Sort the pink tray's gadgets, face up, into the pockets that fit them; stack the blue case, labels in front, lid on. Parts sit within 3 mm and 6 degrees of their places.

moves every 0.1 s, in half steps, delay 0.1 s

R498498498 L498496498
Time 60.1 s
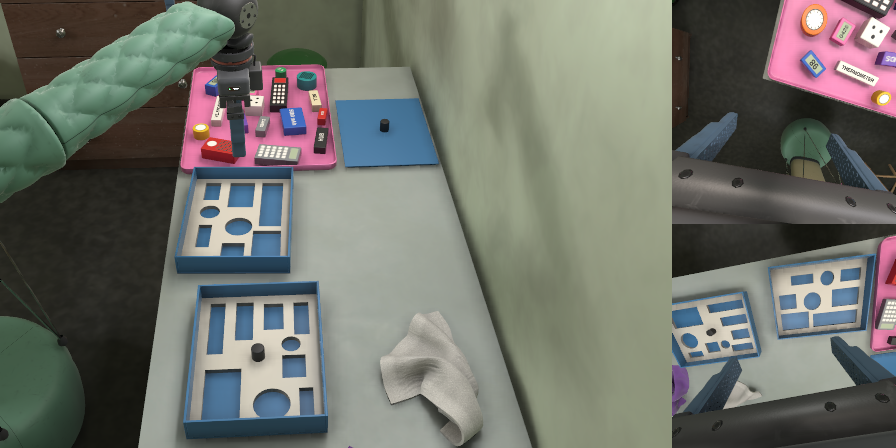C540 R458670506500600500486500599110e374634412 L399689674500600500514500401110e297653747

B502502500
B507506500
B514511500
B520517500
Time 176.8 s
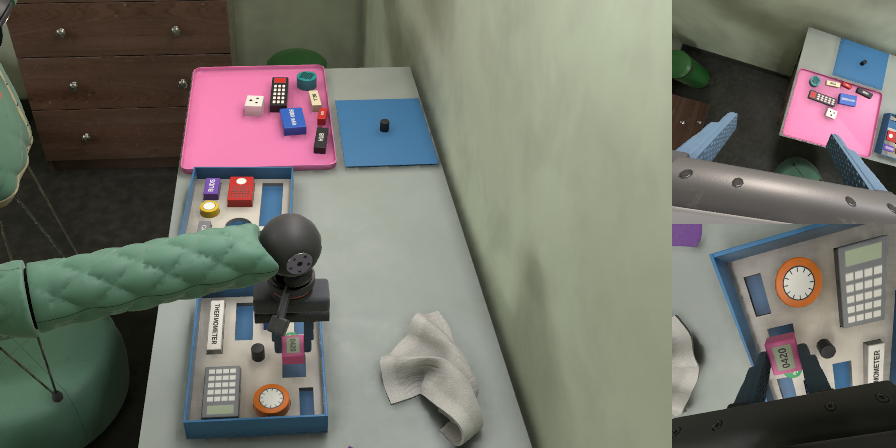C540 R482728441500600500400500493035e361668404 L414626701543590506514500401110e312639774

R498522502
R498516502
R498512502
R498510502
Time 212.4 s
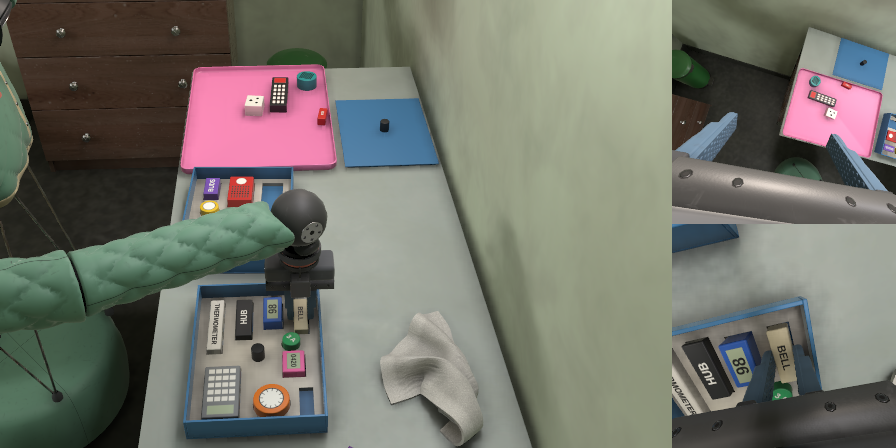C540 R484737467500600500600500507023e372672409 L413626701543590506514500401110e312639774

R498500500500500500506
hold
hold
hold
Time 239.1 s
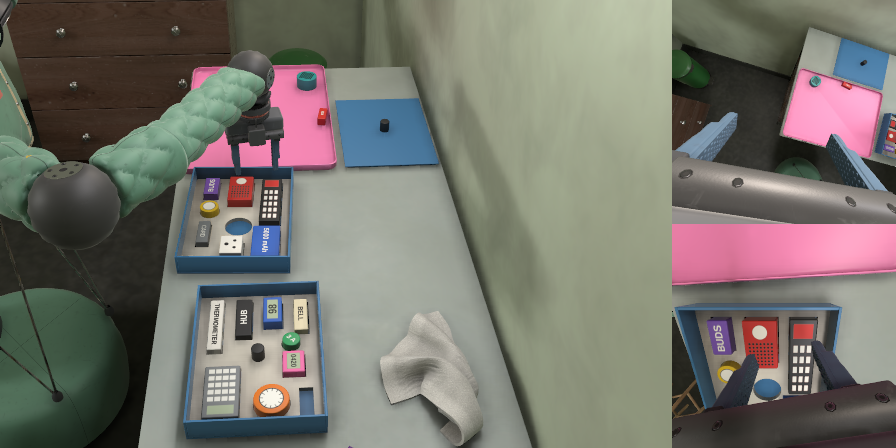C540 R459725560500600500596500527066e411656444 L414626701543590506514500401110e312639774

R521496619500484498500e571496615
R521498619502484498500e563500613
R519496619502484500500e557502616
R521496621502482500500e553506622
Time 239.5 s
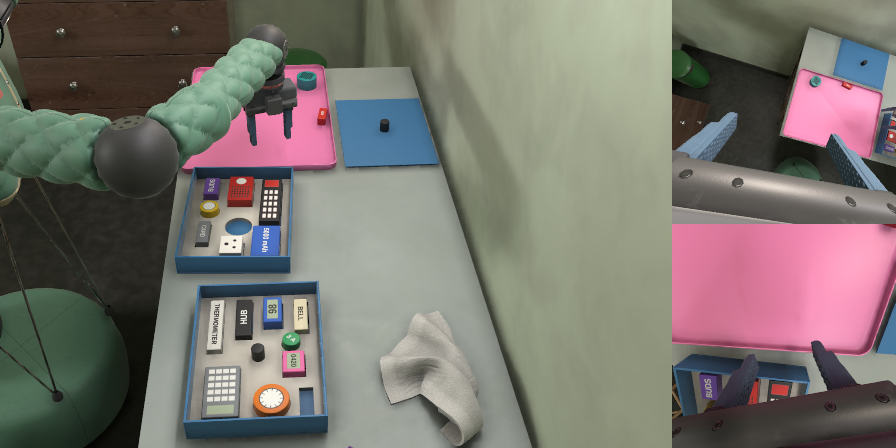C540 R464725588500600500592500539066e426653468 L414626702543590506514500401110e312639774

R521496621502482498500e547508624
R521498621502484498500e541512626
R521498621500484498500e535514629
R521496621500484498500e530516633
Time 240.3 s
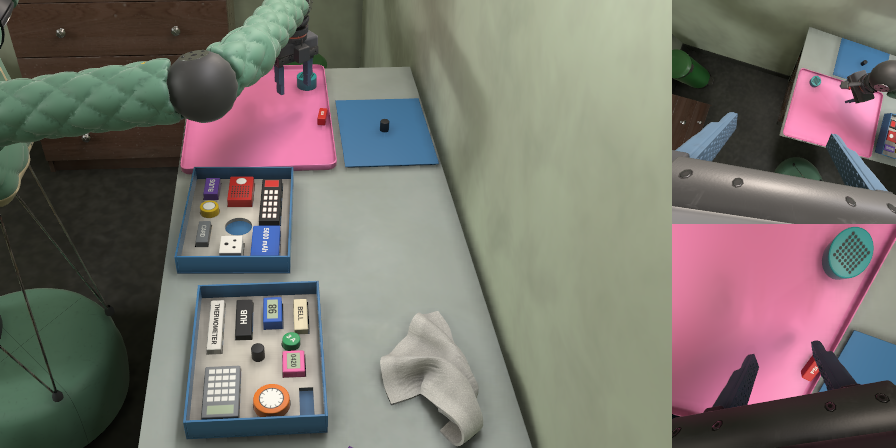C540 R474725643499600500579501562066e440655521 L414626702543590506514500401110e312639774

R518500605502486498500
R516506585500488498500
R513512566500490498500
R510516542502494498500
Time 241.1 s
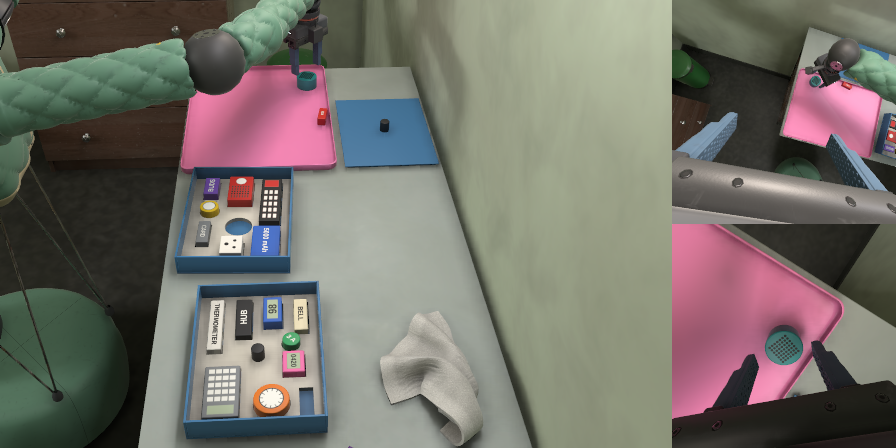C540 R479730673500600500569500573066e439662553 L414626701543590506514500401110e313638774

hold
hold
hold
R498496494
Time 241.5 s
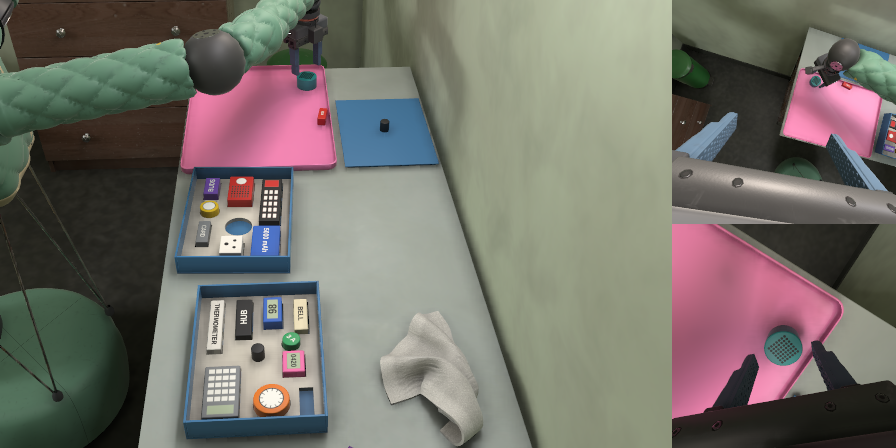C540 R480730673500600500569500572066e439662553 L413626702543590506514500401110e312639774

hold
hold
hold
hold
R498510496
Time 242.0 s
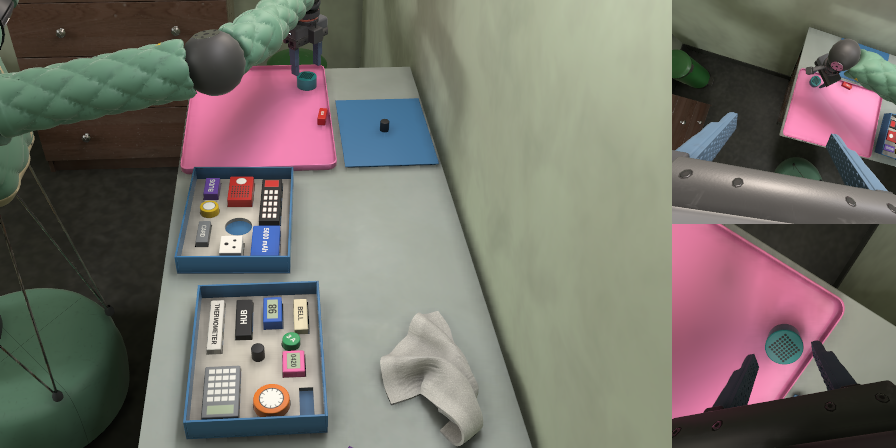C540 R479730673500600500569500572066e439662552 L414626702543590506514500401110e312639774

R500522496
R500528498
R498528498
R498520498
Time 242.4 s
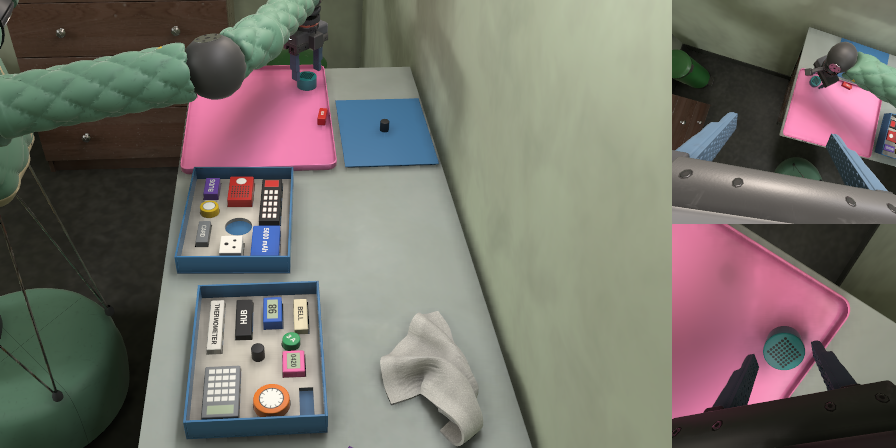C540 R480735673500600500569500572066e440665552 L414626702543590506514500401110e312639774

R498512498
hold
hold
R498496496500500500460
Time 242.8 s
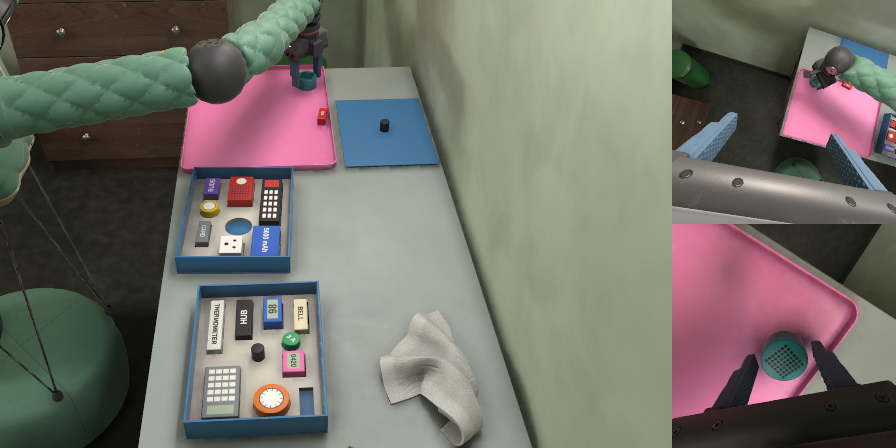C540 R480739673500600500569500572066e440667552 L414626702543590506514500401110e312639774

R498496496500500500460
R500496498500500500460
R500496498500500500460
R498496498500500500490
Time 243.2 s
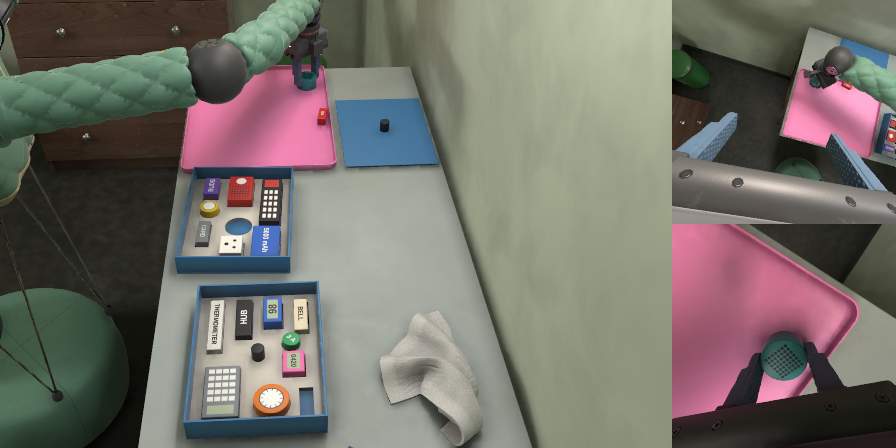C540 R480738673500600500569500572050e440667553 L414626702543590506514500401110e312639774

R498496498500500500490
R498496498500500500490
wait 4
R498484498
R498468498
R498454496
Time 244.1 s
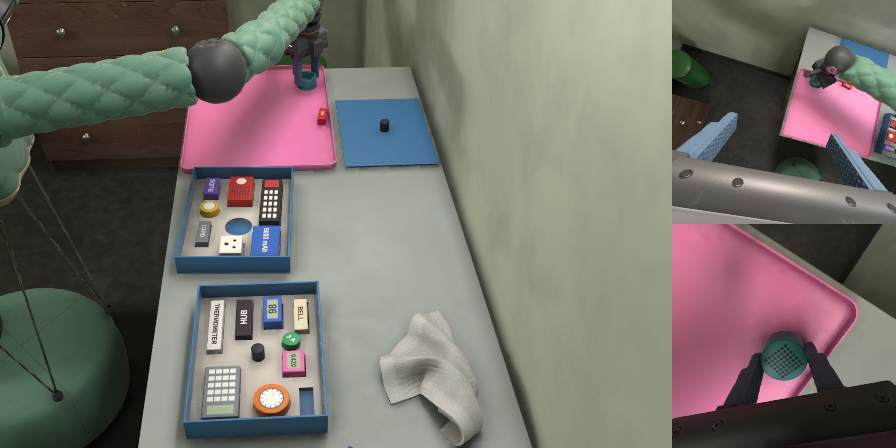C540 R480738673500600500569500572050e440666553 L414626702543590506514500401110e312639774

R496448494e494480510
R493448476
R490454450
R485466421
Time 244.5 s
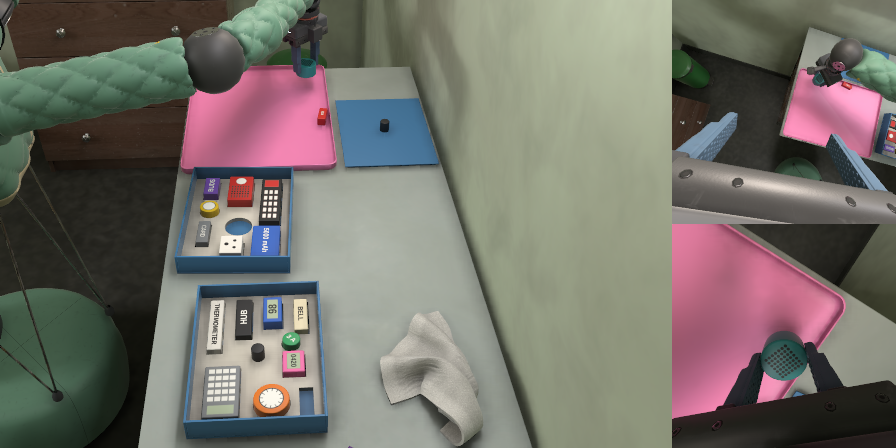C540 R479728671500600500569500572050e439660550 L413626702543590506514500401110e313639774

R480476397
R475490383
R475496381
R475498379e496500394
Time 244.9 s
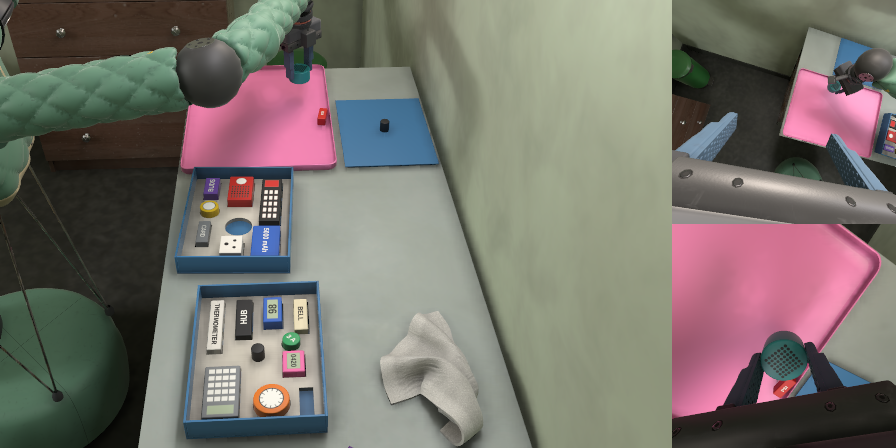C540 R475723650501600500569499572050e441656528 L414626701543590506514500401110e313639774

R473498379e489498392
R473496379e486504397
R475498377e480506393
R475498377e473504391
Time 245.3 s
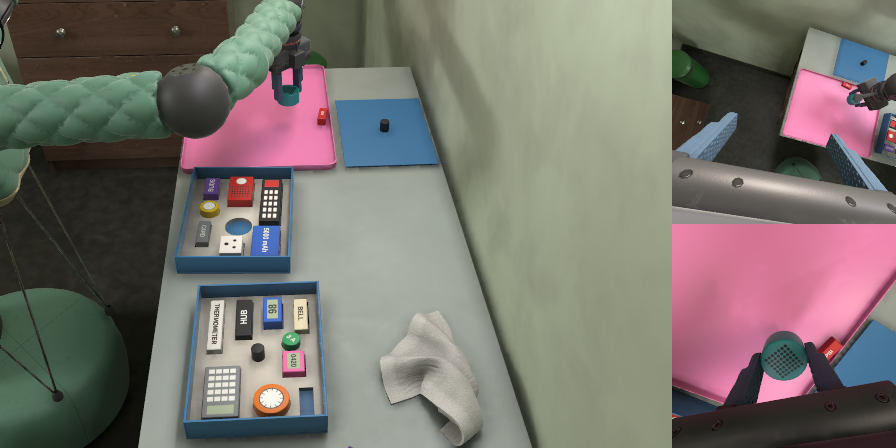C540 R470723624501600500569499572050e438654502 L413626702543590506514500401110e312639774

R475498379e470508395
R475498375e464510393
R475498375e457510394
R475498379e454512398
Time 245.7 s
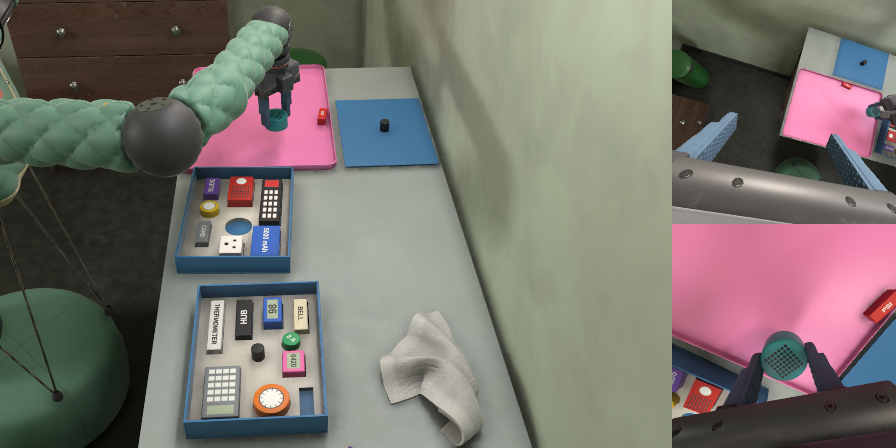C540 R465723597501600500569499572050e430654476 L414626701543590506514500401110e312639774

R475500379e450518400
R475498381e444516402
R473498377e436516401
R475498379e432518405
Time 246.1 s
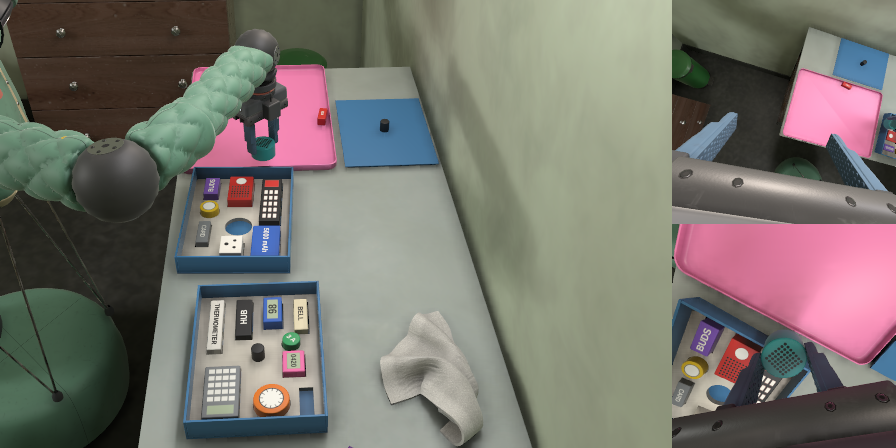C540 R459723571501600500569499572050e417656452 L414626702543590506514500401110e312639774

R475498377e428520411
R475500385e429522419
R478502397e433520431
R482504411e442518444
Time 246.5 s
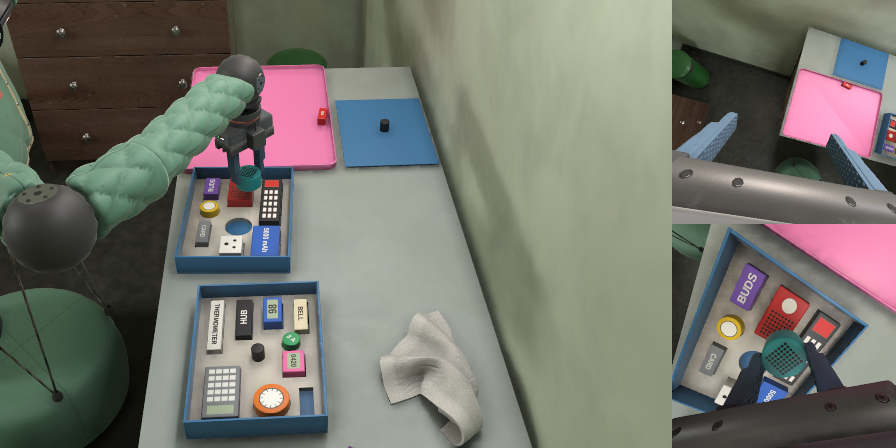C540 R454723545500600500569500572050e400660431 L413626701543590506514500401110e312639774

R485508433
R490512456
R495512472
R498506488
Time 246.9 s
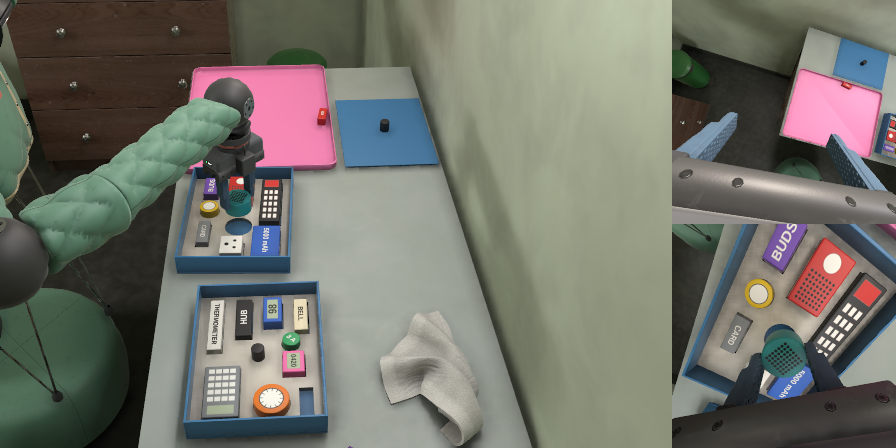C540 R451726530500600500569500572050e389664420 L413626701543590506514500401110e312639774

hold
R496498500
hold
hold
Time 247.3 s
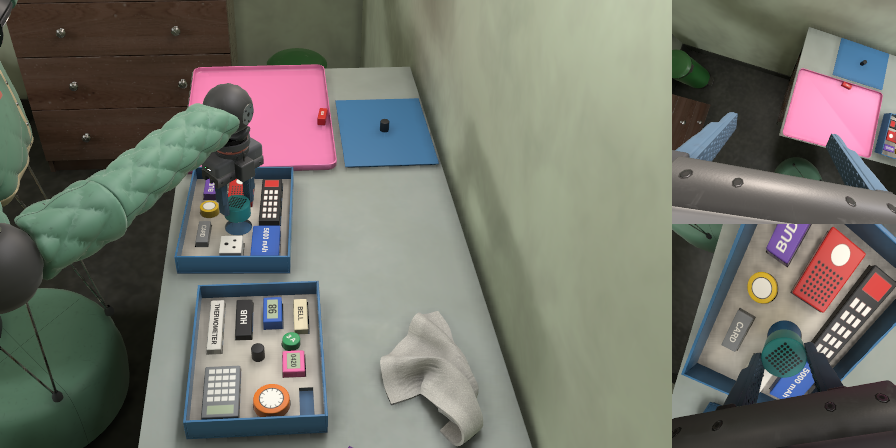C540 R451727528500600500569500572050e387665419 L414626701543590506514500401110e312639774

hold
R500498502
hold
hold
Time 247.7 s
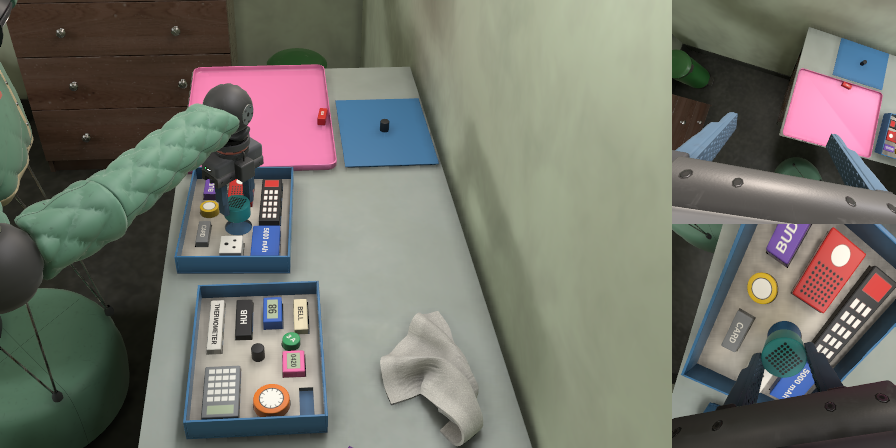C540 R451727529500600500569500572050e387665419 L414626701543590506514500401110e312639774

hold
R498506500
R498518500
R498524500
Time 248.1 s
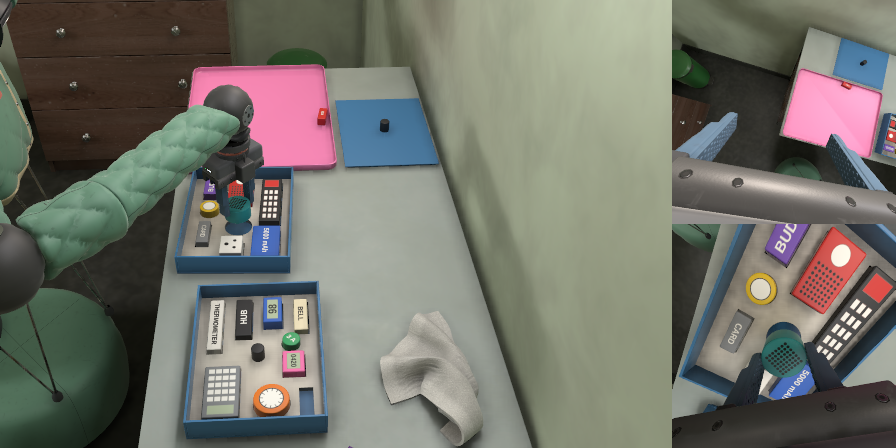C540 R451728529500600500569500572050e388665419 L413626701543590506514500401110e312639774

R498526498
R498520498
R498514500
R498510500
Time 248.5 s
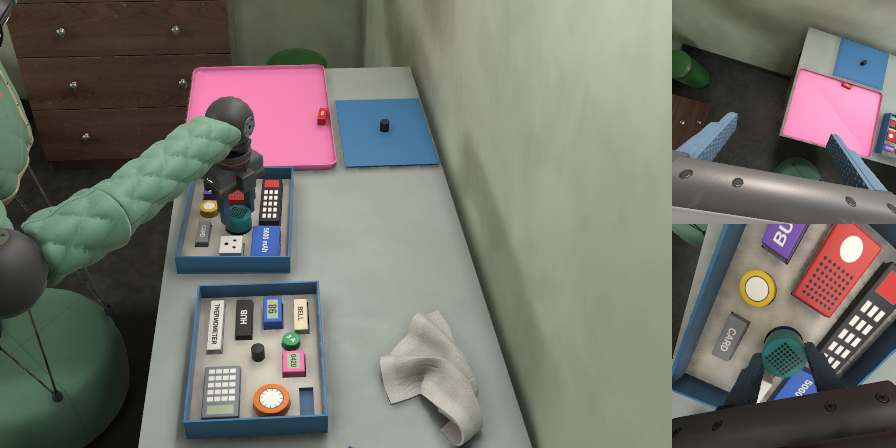C540 R451734529500600500569500572050e388667419 L414626701543590506514500401110e312639774

R498510500
R498512500
R498512498
Re508498508
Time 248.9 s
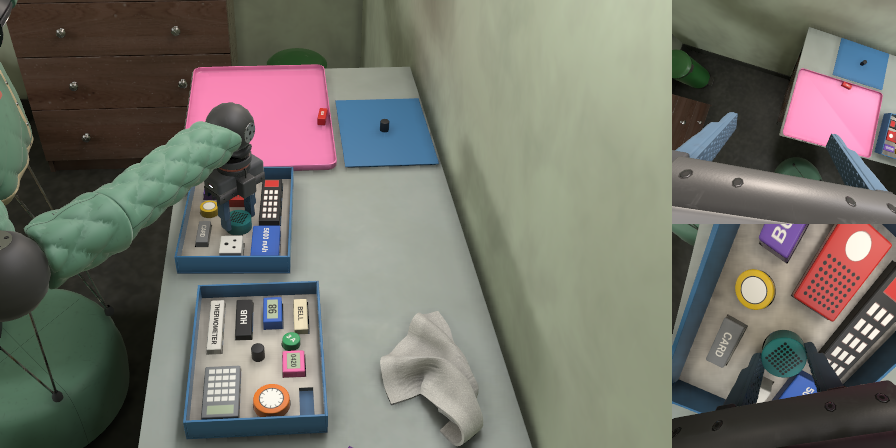C540 R451737529500600500569500572050e389669420 L414626701543590506514500401110e312639774

R498502498
hold
hold
R498502498500500500510
R498502498500500500507
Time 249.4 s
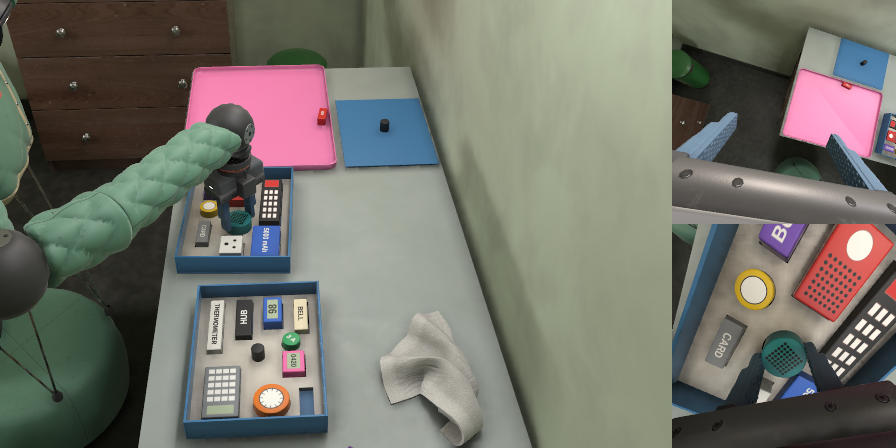C540 R451737529500600500569500572050e389668420 L414626701543590506514500401110e312639774

hold
hold
hold
hold
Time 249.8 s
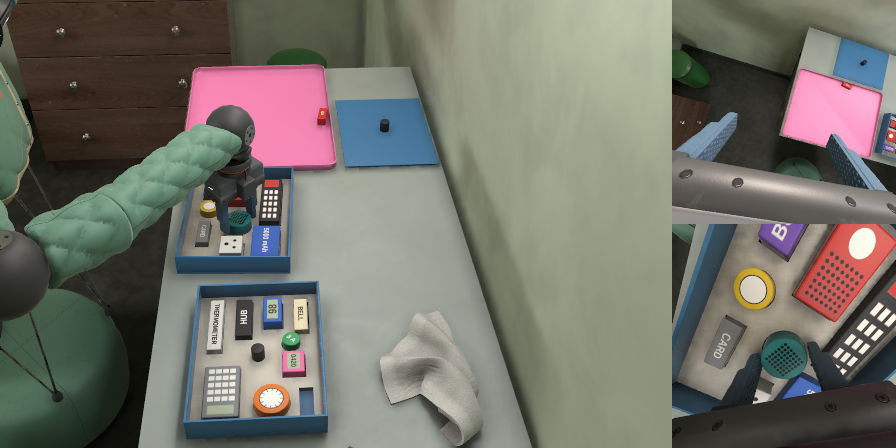C540 R451738529500600500569500572057e389668420 L414626701543590506514500401110e312639774

hold
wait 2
R498488500
R498478500
R498468500
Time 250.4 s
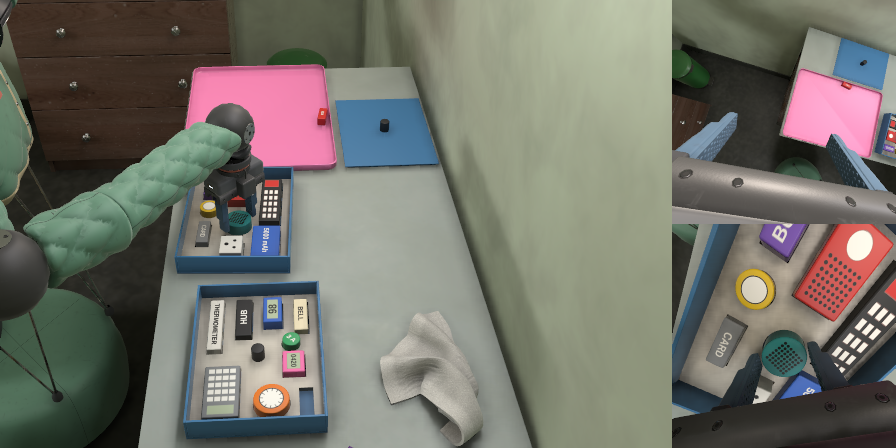C540 R451736529500600500569500572057e388668420 L414626701543590506514500401110e312639774

R500462502
R507460520500506500500
R514462541500514500477
R525472569500520500500e565472559
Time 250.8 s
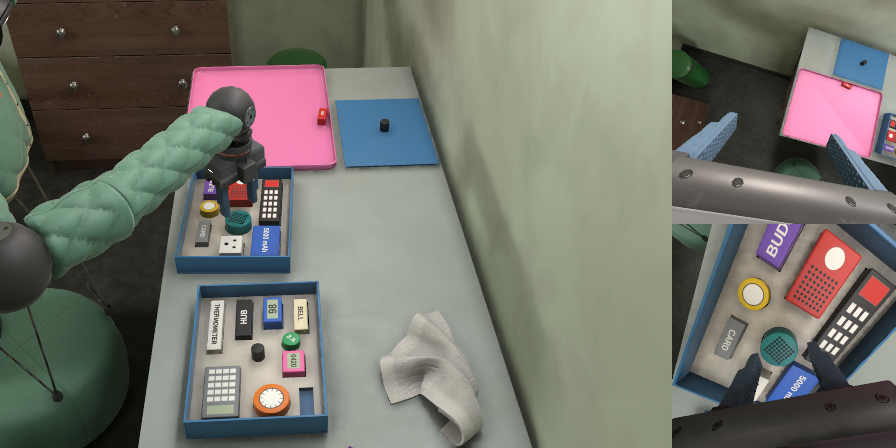C540 R452729532500600500571500570057e390666421 L413626701543590506514500401110e312639774

R536480593500524500500e581468579
R541490608500526500500e590478592
R541496616502528500500e590486602
R541496616502528498500e585488607
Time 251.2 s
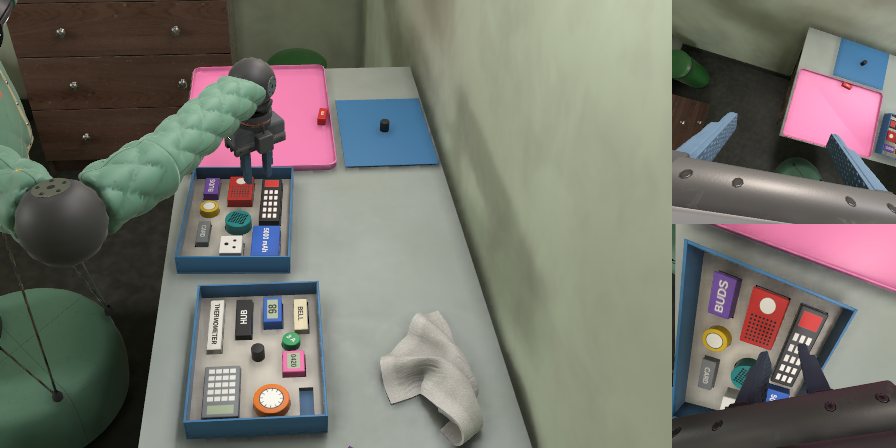C540 R460726553500600500583501556034e405660436 L414626702543590506514500401110e312639774

R543496618500528498500e581488613
R545496620500528500500e577490621
R545498620502530500500e569496621
R545496618502530498500e561498622
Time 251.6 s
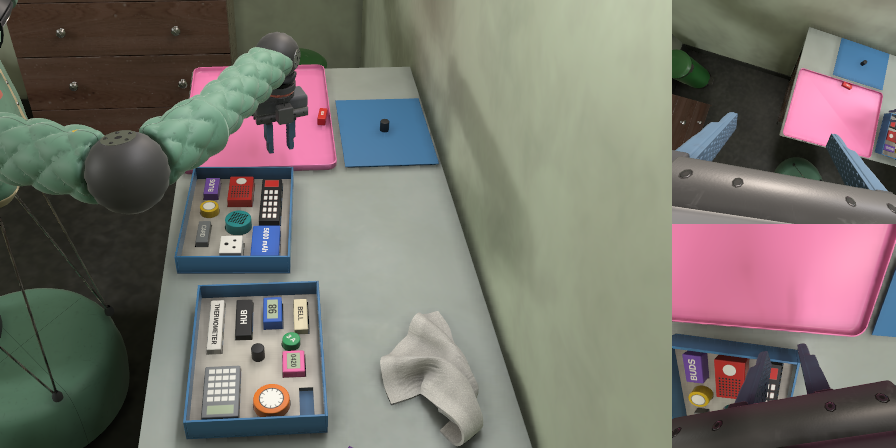C540 R470725579499600500593501536034e422656460 L414626702543590506514500401110e312639774

R543496616502530498500e555502624
R543496618500530498500e549504628
R545498614500528498500e544508630
R543500610502526498500e535510625
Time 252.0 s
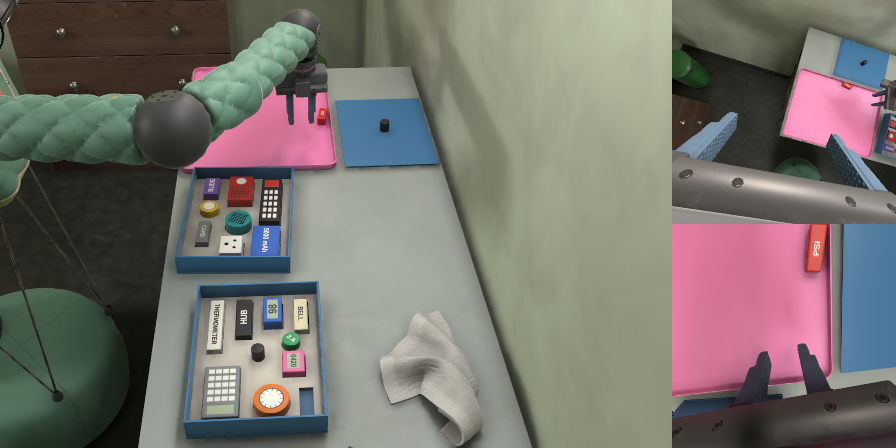C540 R480725606499600499599501514034e434655486 L414626702543590506514500401110e312639774

R538502598502524498500e527510615
R532506585502522498500
R525512563502518498500
R518518539500512498500
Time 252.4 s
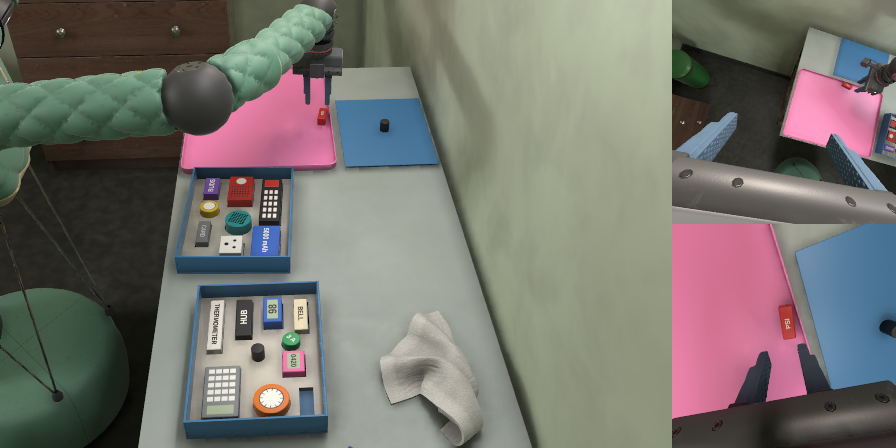C540 R488727627500600500600500496034e439655509 L414626702543590506514500401110e312639774

R509518520500508498500
R502510508
hold
hold
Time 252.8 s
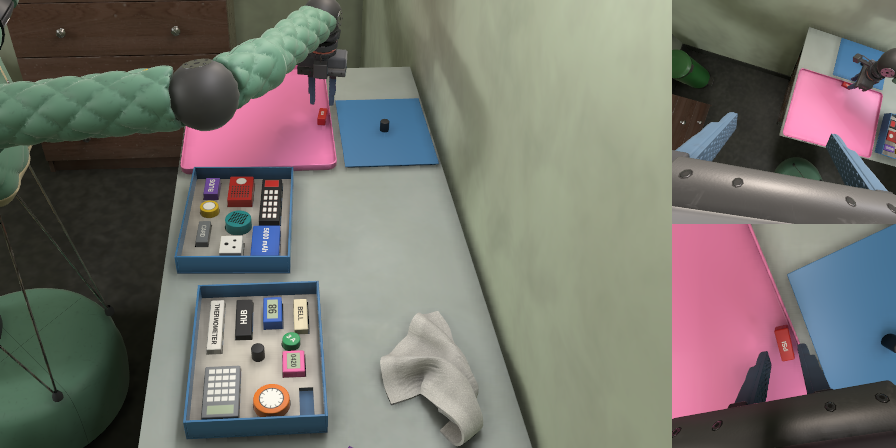C540 R490730632500600500600500491034e440658516 L414626701543590506514500401110e312639774

hold
hold
hold
R500496496
hold
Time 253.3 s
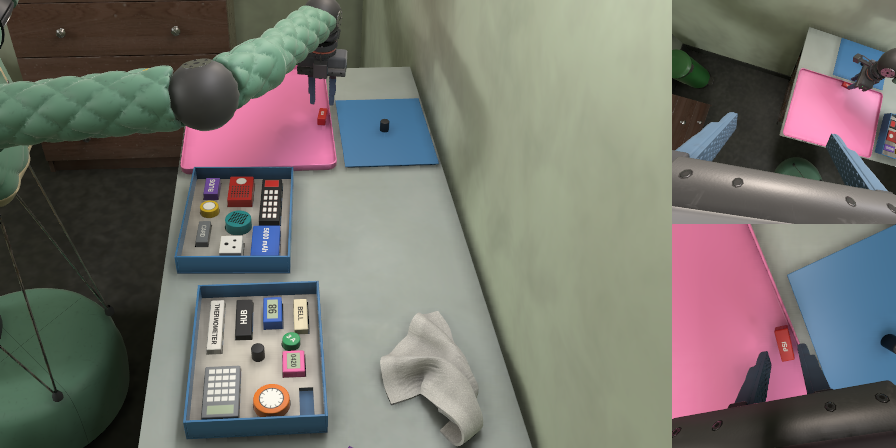C540 R490730632500600500600500491034e440658516 L414626702543590506514500401110e312639774

R498496496
hold
hold
hold
R498510496500502500500
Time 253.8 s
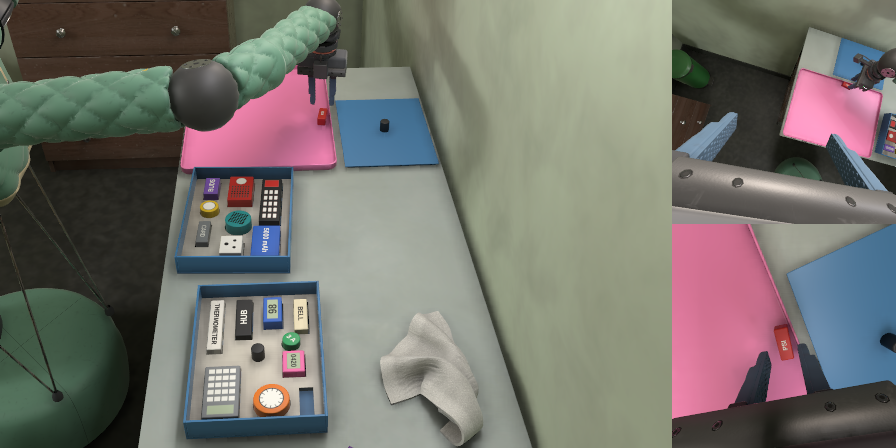C540 R490730632500600500600500491034e440658516 L414626702543590506514500401110e312639774

R498520496
R498526496
R498526496
R498520498
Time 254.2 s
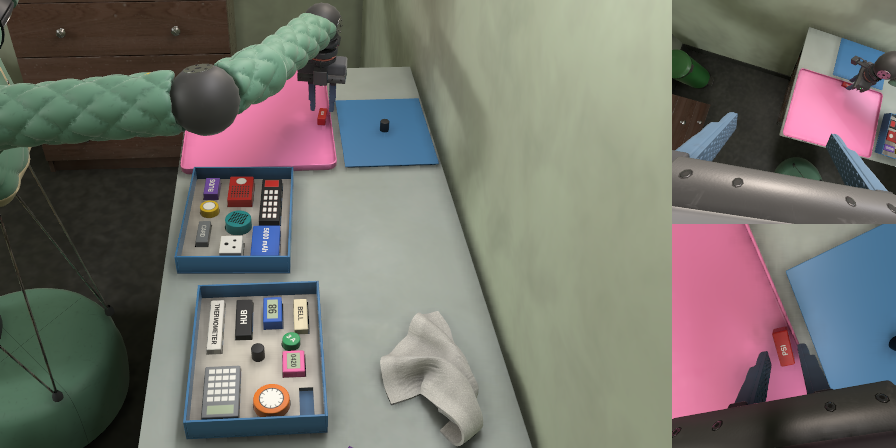C540 R490735632500600500600500490034e441660516 L414626702543590506514500401110e312639774

R498512498
hold
hold
R500496498502502500466
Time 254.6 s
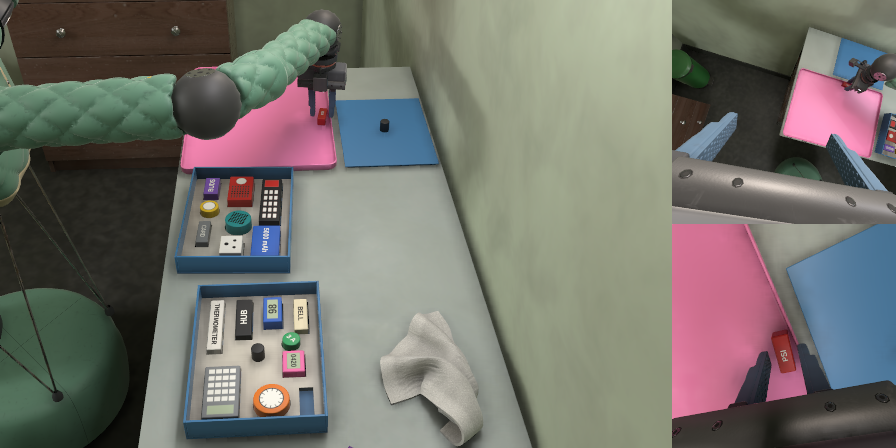C540 R490738631500600500600500490034e441662516 L414626702543590506514500401110e312639774

hold
R498498498500500500500
hold
hold
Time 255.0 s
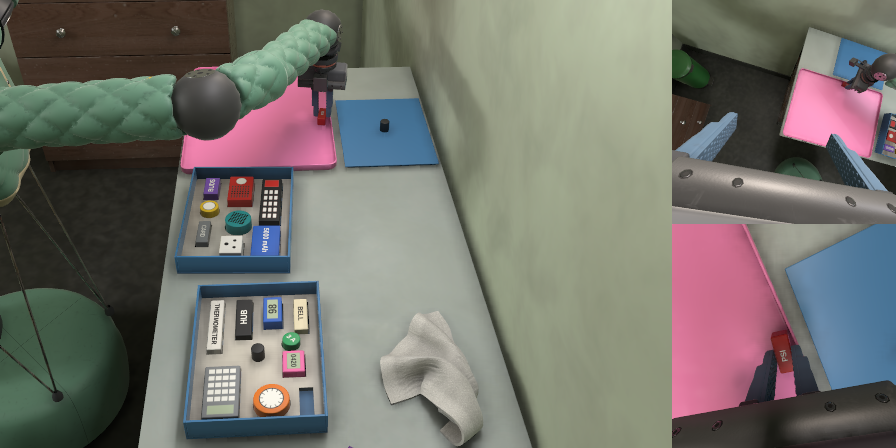C540 R491738632500600500599500490019e441662516 L414626702543590506514500401110e312639774

hold
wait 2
R498484498
R498468498
R498454498
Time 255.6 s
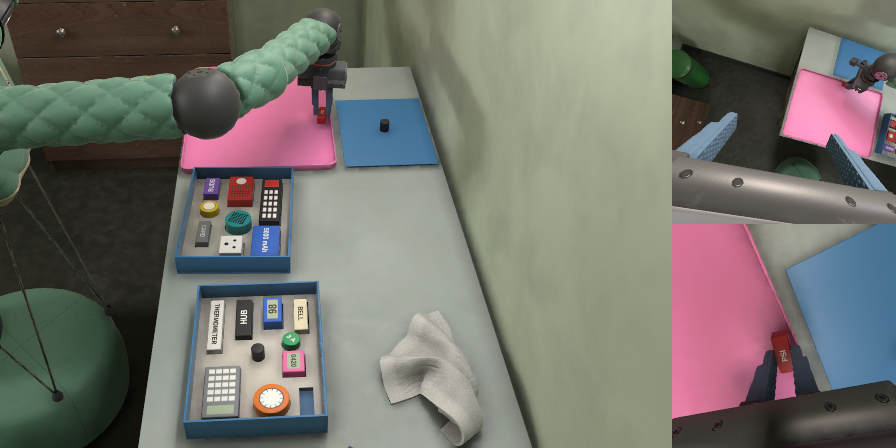C540 R491736632500600500599500490019e441661516 L414626702543590506514500401110e312639774

R498446492
R499446472
R498454446500498500500
R496466416e489488440
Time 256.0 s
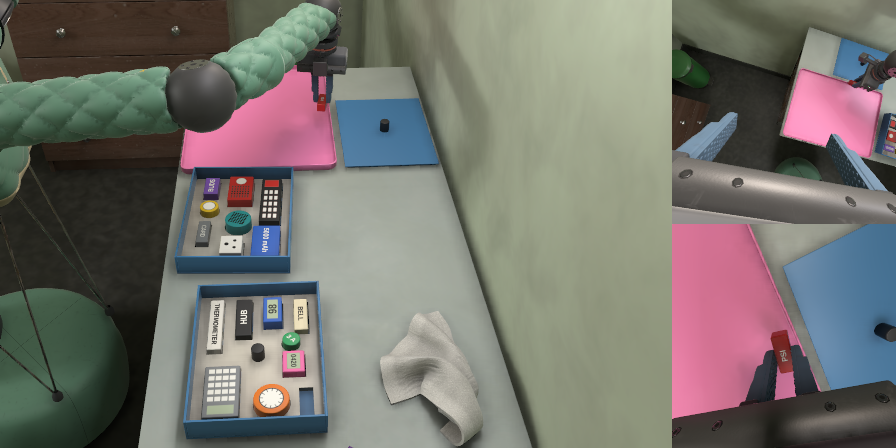C540 R490726628500600500599500490019e440657513 L413626702543590506514500401110e312639774

R497480392500498502500e485494421
R499490378500496502500e480504407
R497496376e478510409
R497496372500498500500e472508405
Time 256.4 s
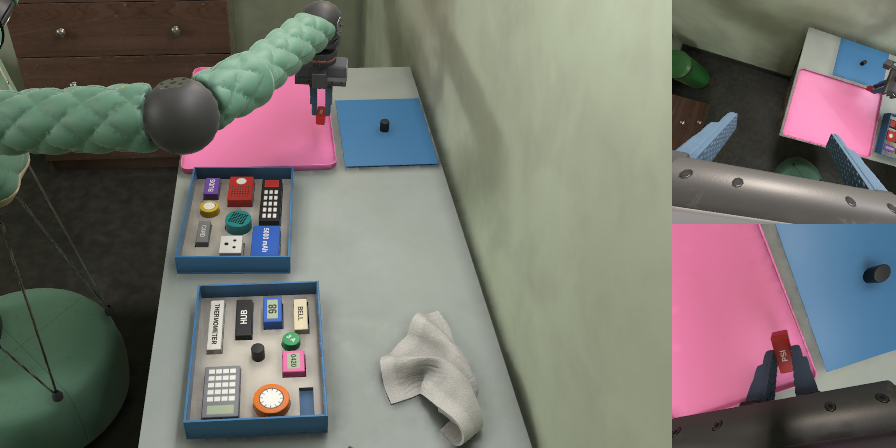C540 R490723604500600501600500493019e436654493 L414626701543590506514500401110e312639774

R497498372500498500500
R497498376498496500500
R499498374
R497496374500498502500e459512418
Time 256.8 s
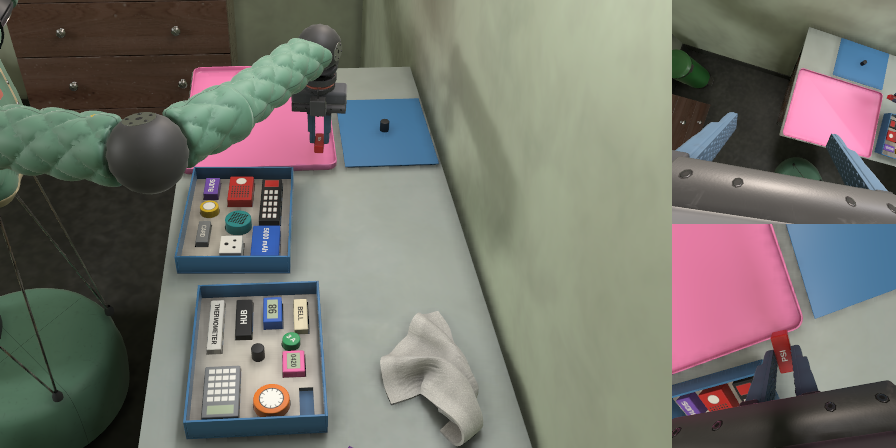C540 R490723577501600500600499495019e427655470 L413626702543590506514500401110e312639774

R497498370500498502500e455510420
R497498370500496500500e451514420
R497498372e449516424
R497496374500498500500e449518430
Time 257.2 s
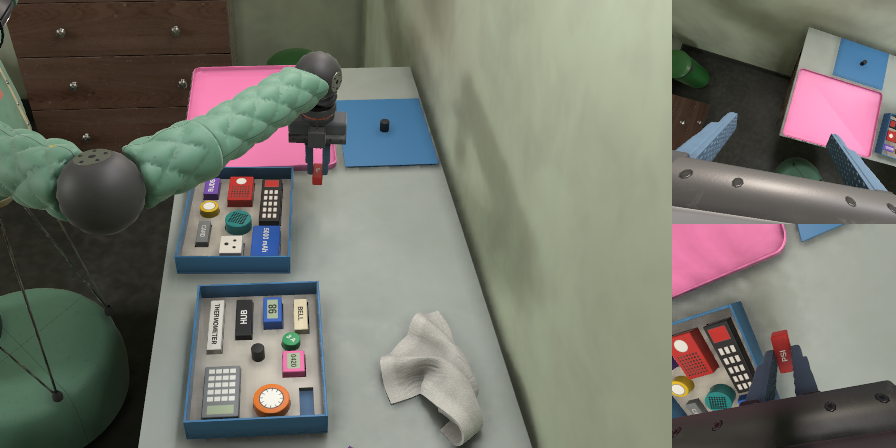C540 R490723549500600501600500497019e415657449 L413626701543590506514500401110e312639774

R499498372498496500500e447516434
R497498376
R497498374500498500500
R497498376500498500500
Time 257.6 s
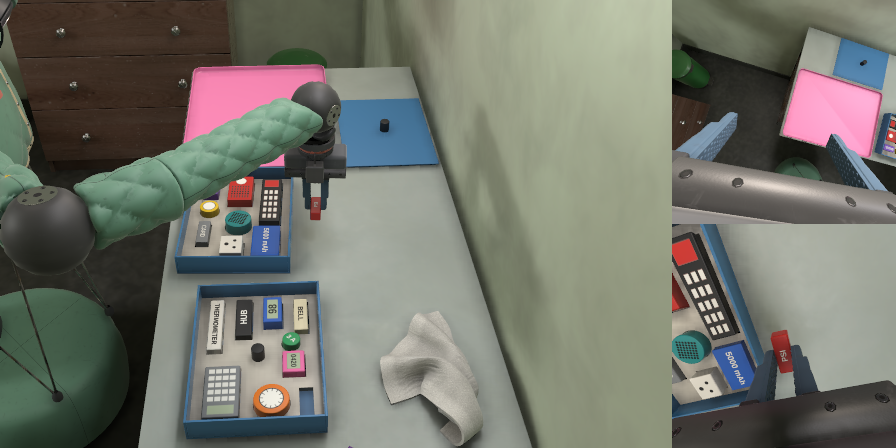C540 R489723521500600500600500499019e402660432 L414626701543590506514500401110e312639774

R499498374500498500500e448516452
R499496374500496500500e450512458
R497496374e452514462
R495498374498498500500e455514466
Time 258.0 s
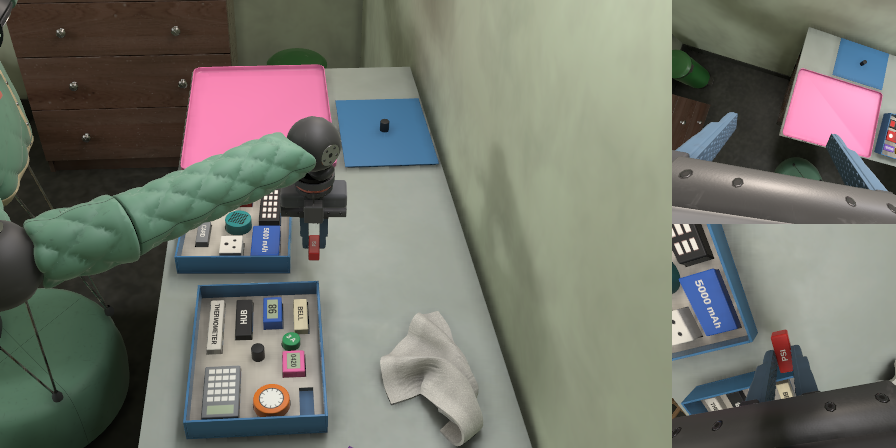C540 R489723493500600501600500501019e388664420 L414626701543590506514500401110e312639774

R497498376498498500500
R497498376500496500500
R497498374
R497498374498498500500e465512479
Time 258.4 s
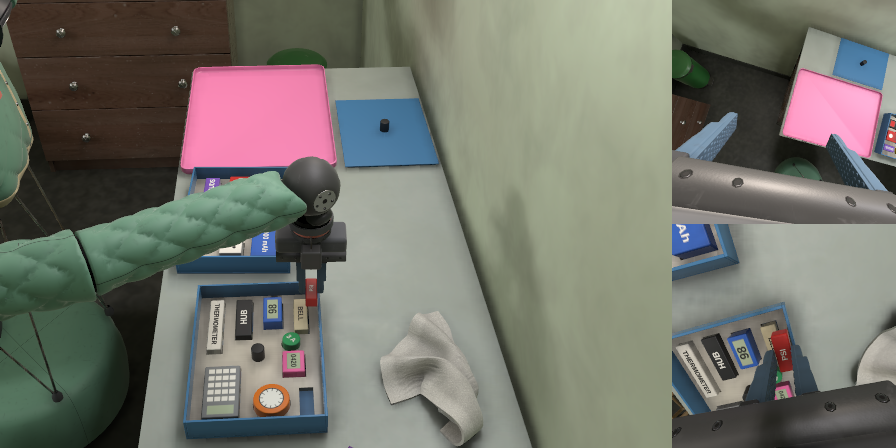C540 R489723465500600501600500504019e376668411 L414626701543590506514500401110e312639774

R497496378498496500500e473506485
R497496382e475508487
R498498396e486506493
R496500408498498500500
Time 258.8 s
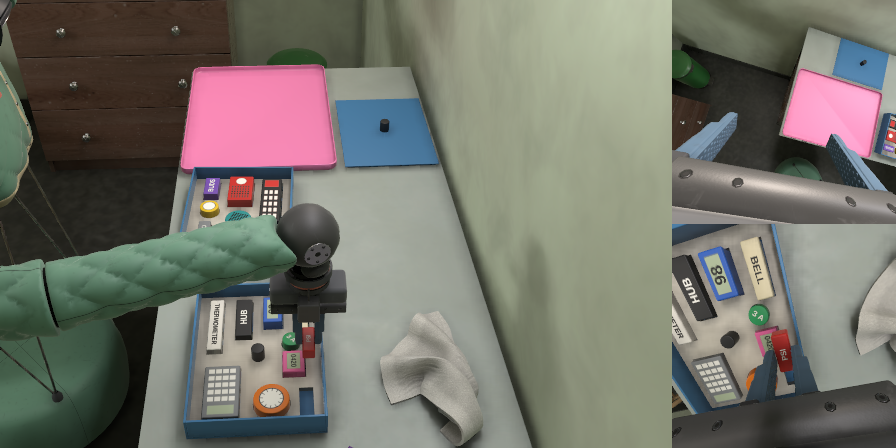C540 R488723438500600501600500505019e367670406 L414626701543590506514500401110e312639774

R497500428
R498502450
R499504470500498498500
R497502488
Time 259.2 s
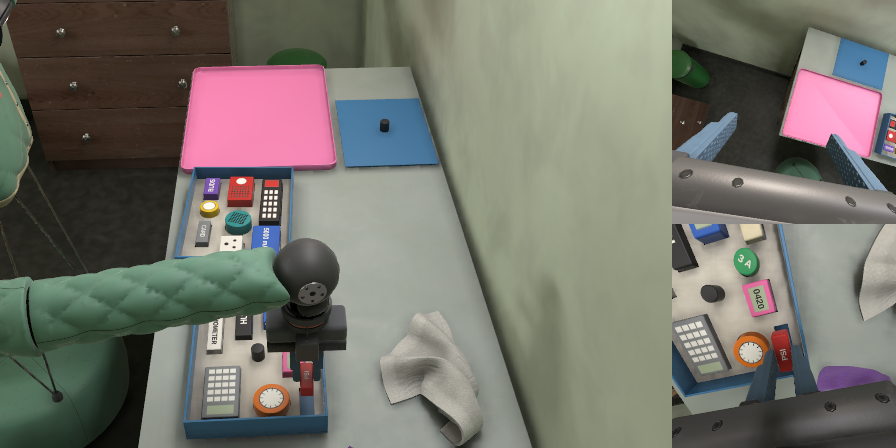C540 R488725424500600500600500507019e363672404 L414626701543590506514500401110e312639774

hold
hold
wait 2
R498496506
hold
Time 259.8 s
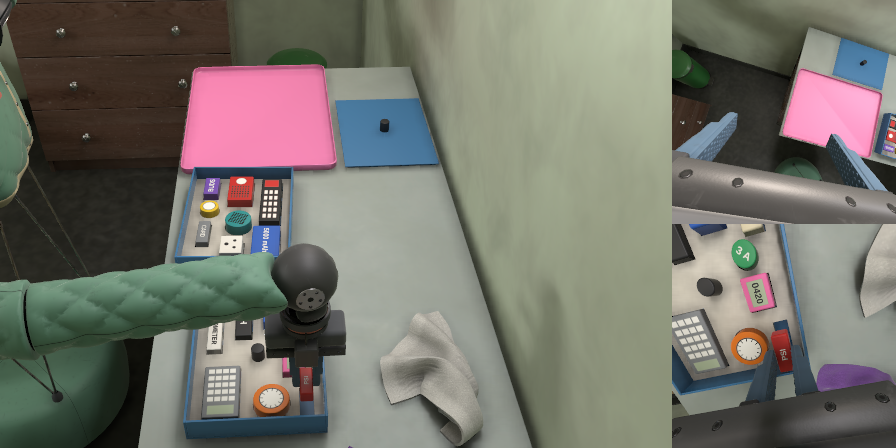C540 R488725423500600501600500507019e363672404 L414626701543590506514500401110e312639774

R496494504
hold
hold
R498496502
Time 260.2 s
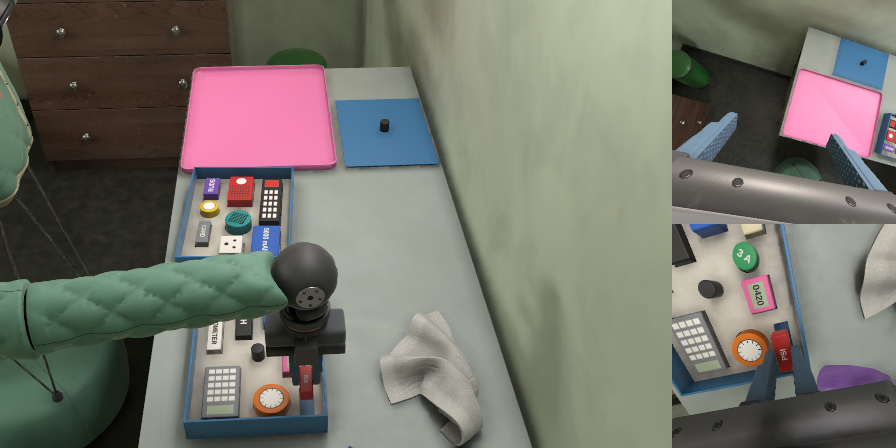C540 R488725423500600501600500507019e362672404 L414626701543590506514500401110e312639774

R498502502
R498512502
R498520502
R498524500
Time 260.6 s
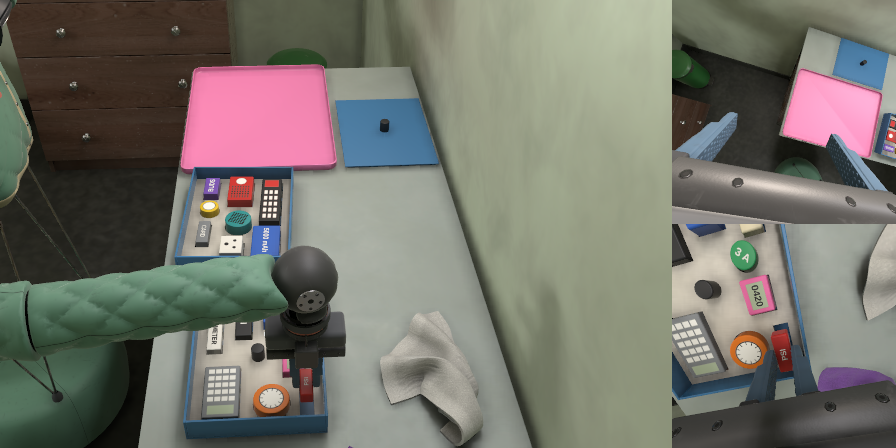C540 R488728423500600501600500507019e363673404 L414626701543590506514500401110e312639774

R496522500
R496518502
R498512502
R498510502
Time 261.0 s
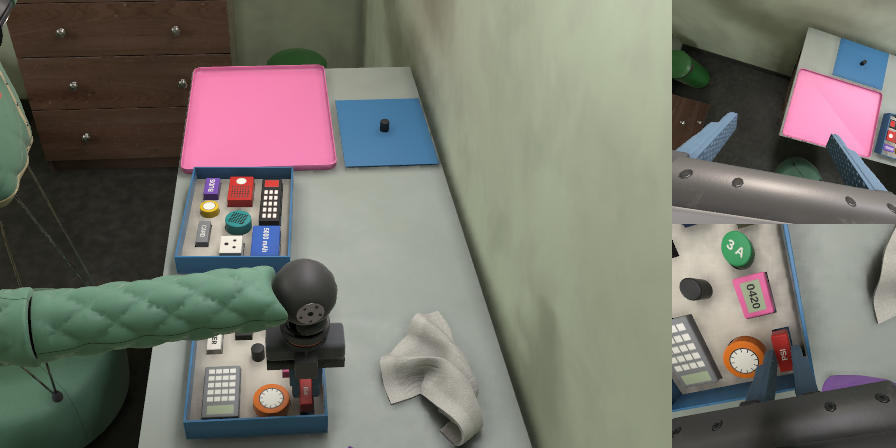C540 R488733423500600501600500507019e363674404 L414626701543590506514500401110e312639774

R498508502
R498510502
R498508502
hold
